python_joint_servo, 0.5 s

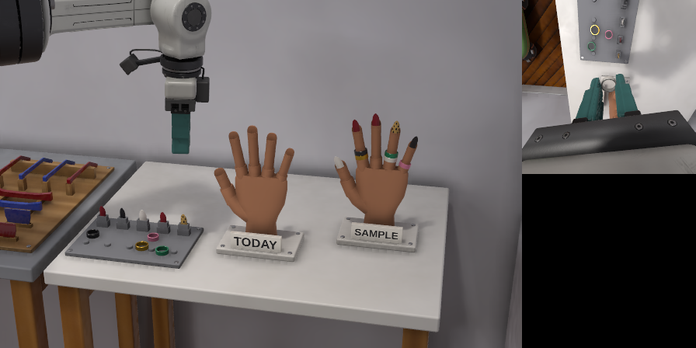R joints -44 77 91 78 -75 -88 36, 866 26 187, -1 5 -100, 94 33 1, 22. Torso joints 518. Base. Camera -386 -508 711, 88 27 -39, 30 -95 0
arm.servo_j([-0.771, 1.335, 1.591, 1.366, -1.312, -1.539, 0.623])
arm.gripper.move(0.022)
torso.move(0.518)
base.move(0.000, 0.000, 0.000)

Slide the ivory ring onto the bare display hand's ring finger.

arm.servo_j([-0.511, 1.441, 1.528, 1.253, -1.375, -1.636, 0.688])
arm.gripper.move(0.012)
